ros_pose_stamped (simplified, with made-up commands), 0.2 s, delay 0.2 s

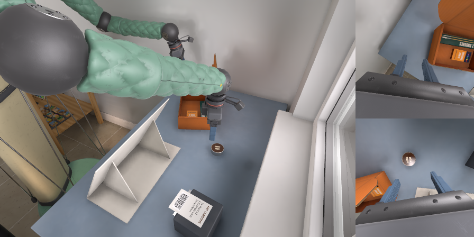R 831 -231 144, -1 0 -100, -17 -99 0, 80. L 756 260 162, 34 -5 -94, -14 -99 0, 41. Base. Camera 695 -821 700, 1 77 -64, 100 -4 -4
right_pose: {position: {x: 0.8313, y: -0.2315, z: 0.1438}, orientation: {x: 0.996, y: -0.086, z: -0.004, w: 0.001}}
right_gripper: {position: 0.0802}
left_pose: {position: {x: 0.7557, y: 0.2599, z: 0.1619}, orientation: {x: 0.982, y: -0.071, z: 0.174, w: 0.013}}
left_gripper: {position: 0.0405}
base: {forward: 0.0000, left: 0.0000, turn_left: 0.000}

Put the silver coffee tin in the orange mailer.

right_pose: {position: {x: 0.8651, y: -0.2188, z: 0.0964}, orientation: {x: 0.974, y: -0.225, z: -0.003, w: 0.001}}
left_pose: {position: {x: 0.7553, y: 0.2602, z: 0.1622}, orientation: {x: 0.982, y: -0.071, z: 0.174, w: 0.013}}
